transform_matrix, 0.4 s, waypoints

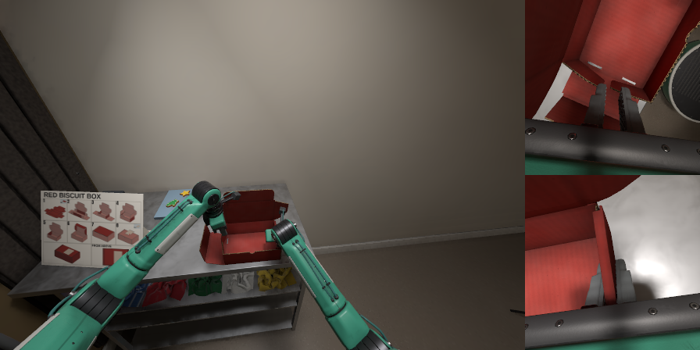R 666 -127 886, 57 0 -82, -1 -100 -1, 10. L 637 94 991, 13 -14 -98, -96 -25 -9, 17. Base. Camera 144 -9 1544, 85 -9 -52, -11 -99 0
right matrix: 0.820 -0.011 0.572 0.666 -0.012 -1.000 -0.001 -0.127 0.572 -0.007 -0.820 0.886; gripper: 0.010
left matrix: 0.230 -0.964 0.131 0.637 -0.959 -0.248 -0.138 0.094 0.165 -0.093 -0.982 0.991; gripper: 0.017
base: 0.000 0.000 0.000

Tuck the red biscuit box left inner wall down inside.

right matrix: 0.804 -0.010 0.594 0.665 -0.010 -1.000 -0.004 -0.130 0.594 -0.003 -0.804 0.878; gripper: 0.008
left matrix: 0.413 -0.851 0.324 0.648 -0.864 -0.479 -0.156 0.090 0.288 -0.215 -0.933 1.022; gripper: 0.000
